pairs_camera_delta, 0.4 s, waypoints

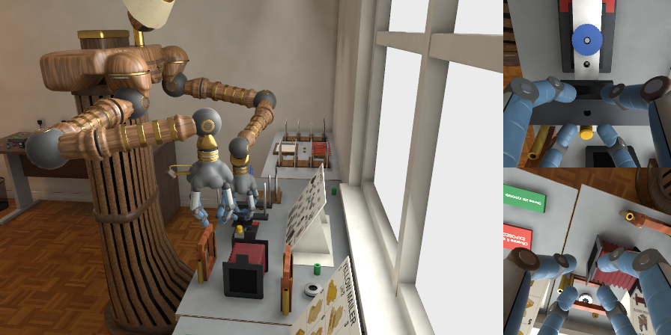R -116 145 1116, 2 94 34, 58 -29 76, 44, tips 0 -32 179, 32 0 179, 0 32 179, -32 0 179. L -39 189 1545, 3 94 34, 80 -22 56, 52, tips 0 37 178, 35 3 177, -3 -35 177, -35 -3 177. Base. Camera 835, -2 -94 -34

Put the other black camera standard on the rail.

R: position x=+0 y=+0 z=+0 grip=-1 thumb thumb_x=+0 thumb_y=+0 thumb_z=+0 index index_x=+1 index_y=+0 index_z=+0 middle middle_x=+0 middle_y=+0 middle_z=+0 ring ring_x=-1 ring_y=+0 ring_z=+0 | L: position x=-1 y=+8 z=+3 grip=-15 thumb thumb_x=-2 thumb_y=-15 thumb_z=-7 index index_x=-17 index_y=-15 index_z=-8 middle middle_x=+16 middle_y=+19 middle_z=-10 ring ring_x=+20 ring_y=+16 ring_z=-10 | base forward=+0 left=+0 turn_left=+0.0
